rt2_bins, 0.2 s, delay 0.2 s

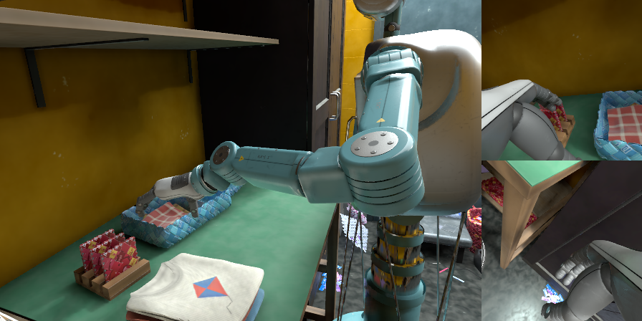R 141 -401 733, -34 0 -94, 94 0 -34, 42, tips 15 18 124, 21 75 126, 4 75 125. L 509 410 933, 43 -31 -85, -83 -51 -23, 96, tips 15 12 123, 21 -106 124, 4 -106 126. Base. Camera 83 973 1258, 38 -88 -30, -92 -38 -5

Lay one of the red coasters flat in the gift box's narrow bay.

0 128 128 128 128 128 128 144 128 128 128 128 128 128 128 128 128 112 161 129 104 114 162 0 128 128 128 128 128 128 128 128 128 128 128 128
